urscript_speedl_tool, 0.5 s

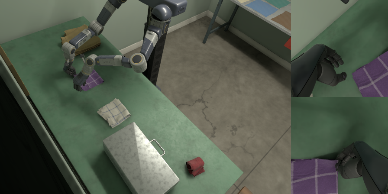R -412 1214 1065, 49 87 5, -87 49 -4, 0, tips 16 46 121, 21 59 125, 4 53 123, -13 52 122, -27 54 110. L -333 1162 917, 4 99 11, 81 -10 58, 21, tips 15 -29 124, 21 -65 125, 4 -65 125, -13 -66 122, -28 -68 109. Base. Camera 2041, 8 80 59, 100 -10 0

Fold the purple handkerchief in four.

speedl(in_tool([0.000, 0.000, 0.000, 0.00, 0.00, 0.00]), a=5) # right
rq_move(224) # right
set_thumb([-0.002, -0.035, 0.011]) # right
set_index([0.001, 0.017, 0.005]) # right
set_middle([0.000, 0.014, 0.004]) # right
set_ring([0.000, 0.017, 0.000]) # right
set_little([0.000, 0.013, 0.000]) # right
speedl(in_tool([0.000, -0.001, -0.001, 0.00, 0.00, 0.00]), a=5) # left
rq_move(199) # left
set_thumb([0.000, 0.000, 0.000]) # left
set_index([0.000, 0.000, 0.000]) # left
set_middle([0.000, 0.000, 0.000]) # left
set_ring([0.000, 0.000, 0.000]) # left
set_little([0.000, 0.000, 0.000]) # left
set_base([0.000, 0.000, 0.000])
